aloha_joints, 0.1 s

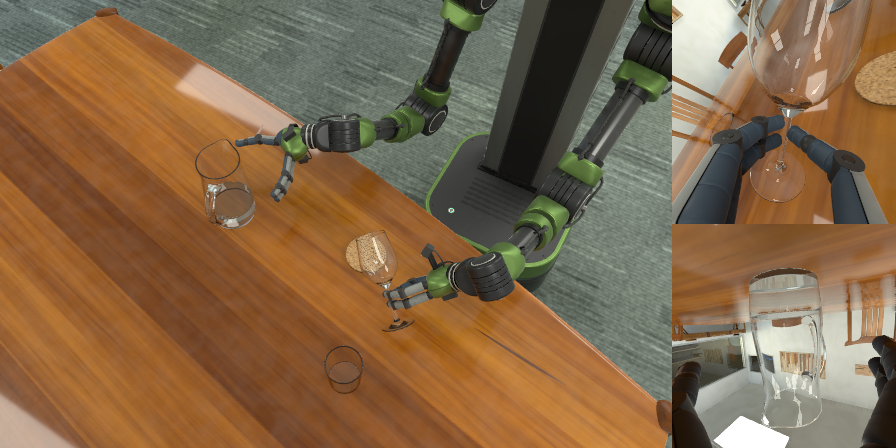R joints 15 14 112 -57 -69 -55, 657 -491 854, 86 -44 -26, 45 89 0, 126, tips 0 -95 133, 12 93 134, -12 93 134. L joints -9 50 65 42 -107 -1, 781 -47 847, 54 -71 -46, -74 -14 -65, 2, tips 0 12 145, 12 -7 146, -12 -8 146. Torso joints 358. Camera 1304 181 2092, -43 -29 -86, -51 86 -4
[-0.155, 0.872, 1.132, 0.732, -1.867, -0.011, 0.02, 0.000, 0.012, 0.145, 0.012, -0.007, 0.146, -0.012, -0.008, 0.146, 0.257, 0.244, 1.948, -1.002, -1.198, -0.968, 1.00, 0.000, -0.095, 0.133, 0.012, 0.093, 0.134, -0.012, 0.093, 0.134, 0.358]

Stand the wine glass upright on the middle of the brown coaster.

[-0.168, 0.798, 1.221, 0.887, -1.825, 0.133, 0.00, 0.000, -0.002, 0.138, 0.012, 0.004, 0.141, -0.012, 0.003, 0.141, 0.257, 0.244, 1.948, -1.002, -1.198, -0.968, 1.00, 0.000, -0.095, 0.133, 0.012, 0.093, 0.134, -0.012, 0.093, 0.134, 0.358]
